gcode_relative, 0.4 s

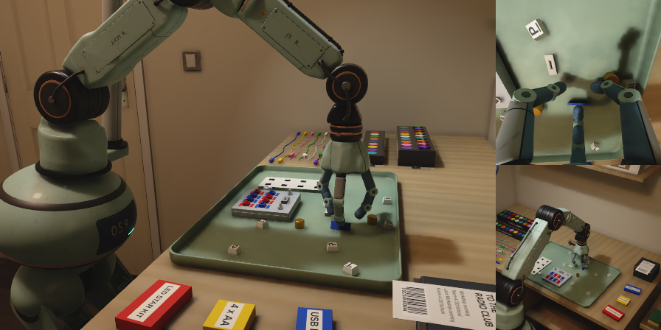R 564 23 30, 0 -1 -100, 82 -57 0, 44, tips 0 -30 147, 26 15 147, -26 15 147. Base. Camera 644 -768 352, -32 91 -27, 95 32 -4

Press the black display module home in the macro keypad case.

G91 G1 X-0.5 Y-7.3 Z-3.0 A0.0 B0.0 C0.0 S45.0
